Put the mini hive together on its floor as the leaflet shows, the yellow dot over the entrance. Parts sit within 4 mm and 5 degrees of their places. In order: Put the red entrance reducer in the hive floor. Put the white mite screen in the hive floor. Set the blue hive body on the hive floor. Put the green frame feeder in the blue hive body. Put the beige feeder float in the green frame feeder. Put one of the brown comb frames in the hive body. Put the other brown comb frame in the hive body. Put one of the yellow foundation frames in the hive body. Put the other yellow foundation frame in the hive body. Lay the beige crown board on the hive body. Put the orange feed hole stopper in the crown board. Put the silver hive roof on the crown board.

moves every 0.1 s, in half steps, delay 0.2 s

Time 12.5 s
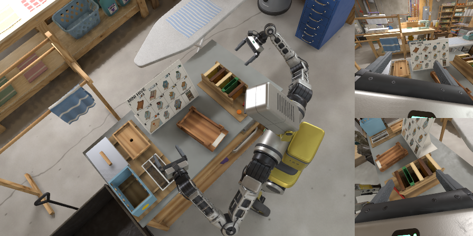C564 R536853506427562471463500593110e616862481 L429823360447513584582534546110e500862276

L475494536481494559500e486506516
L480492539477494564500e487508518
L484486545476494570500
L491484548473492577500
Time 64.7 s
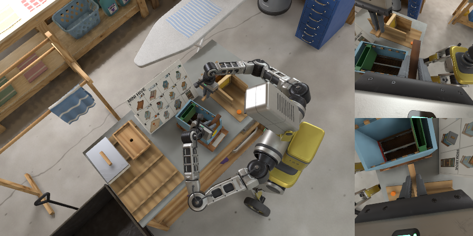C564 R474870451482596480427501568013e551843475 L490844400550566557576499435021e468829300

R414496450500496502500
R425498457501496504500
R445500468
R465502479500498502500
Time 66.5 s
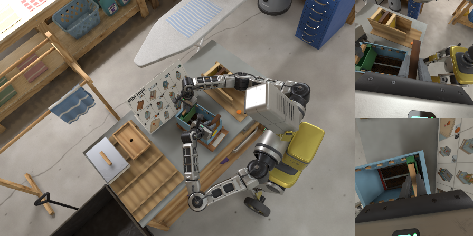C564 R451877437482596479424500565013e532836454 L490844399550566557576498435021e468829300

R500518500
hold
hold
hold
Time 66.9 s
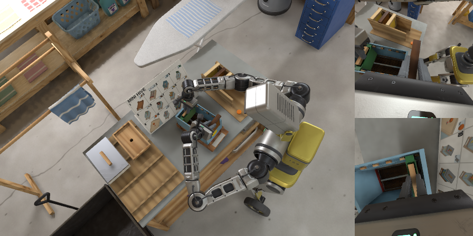C564 R451881437482596479424500565013e532837454 L490844399550566557576498435021e468829300

R500500500500500500510
R500500500500500500509
hold
hold
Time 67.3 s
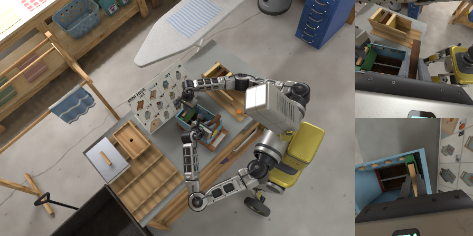C564 R451881437482596479424500565023e532837454 L490844399550566557576498435021e468829300

hold
hold
hold
hold
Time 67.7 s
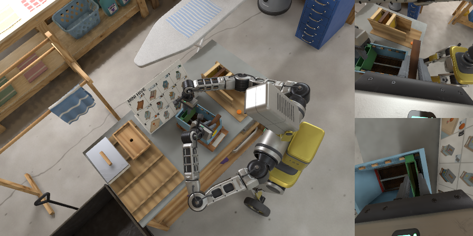C564 R451881437482596479424500565022e532837454 L490844399550566557576498435021e468829300

R500476500
R505454505
R520446525496502503500
R536456549493504505517
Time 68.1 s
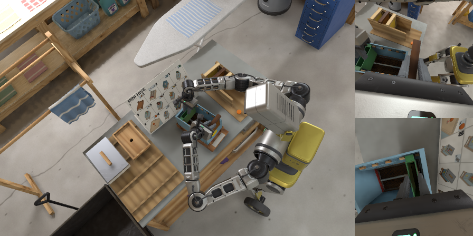C564 R451877438482596479424500565022e532835454 L490844400550566557576498435021e468829300

R549474570489504508500e557526572
R558492578487504510500e570540575
R563504584487506510500e577542569
R563510584487506510500
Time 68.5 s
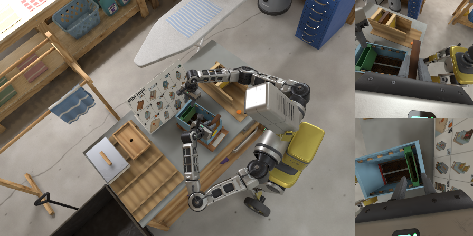C564 R460870449477594474425500567039e544839469 L490844399550566557576498435021e468829300

R563514584489504510500
R561516584489504510500 L498502502
R561518584487506510500 L488506516
R561520582488506512500 L474512532
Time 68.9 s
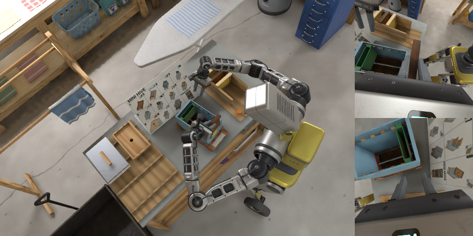C564 R473872467469589468428500570039e561846481 L490844400550566557576499435021e468829300

R561522582490506512500 L461520552
R561524582489506510500 L451524566502500502500
R561524584489504510500 L446528573
R559524582490504512500 L444528573
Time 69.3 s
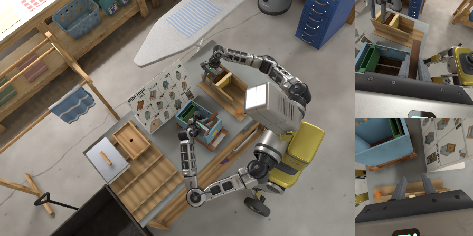C564 R486876485460583462431500573039e577850487 L484847408550566556576498435021e465832310

R553522573491506509500 L451524564
R548520564493504509500 L460518555e496498553
R535514547495502507500 L469514539
R522510529496502503500 L479508525
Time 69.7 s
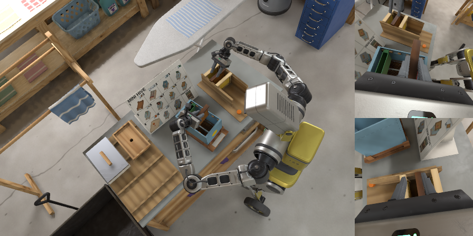C564 R499881502452577458434500575039e587851489 L473853422550566557576499435021e463833324

R510506515498502500500 L490504512
hold
hold
hold
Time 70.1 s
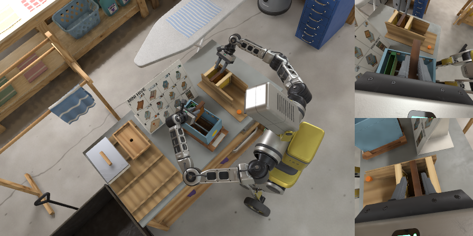C564 R503883508450575456435501576039e588851489 L469855427549566557576500435021e463833328

hold
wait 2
L498520500502500502500
L498542502
L500562502
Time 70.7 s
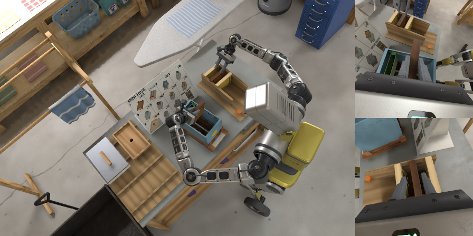C564 R503883507450575456435500576039e588851489 L469856427549566558576501435021e463834328

L500574500
L500574500
L500566500
L500550500
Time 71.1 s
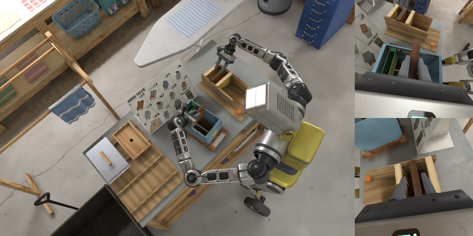C564 R503883507450575456435500576039e588851489 L469871427549565558576501435021e464841327

L500534500
L500526500
L500524498
L500522500
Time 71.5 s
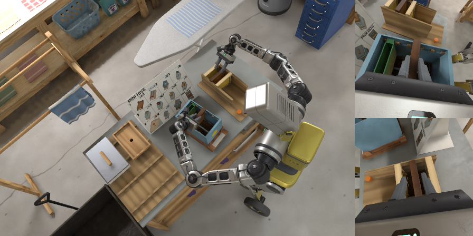C564 R503883507450575456435500576039e588851489 L469879427549565558576501435021e466845327

L500518500
L500512500
hold
hold
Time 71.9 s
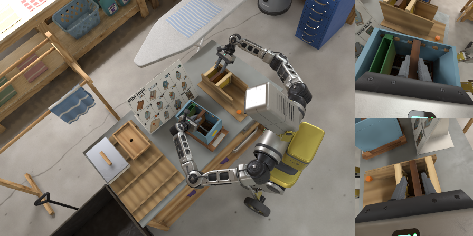C564 R503883507450575456435501576039e588851489 L469883427549565558576501435021e466847327

hold
L500498500500500500510
L500498500500500500506
hold
hold
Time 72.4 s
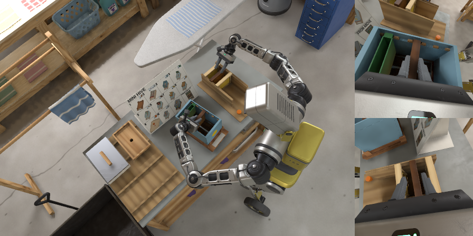C564 R503883507450575456435501576039e588851489 L469883427549565558576501435031e466846327

hold
hold
R493514493500500502500 L500476500500498500500
R486530488 L497448494500494500503
R486536490 L487432470500480500500
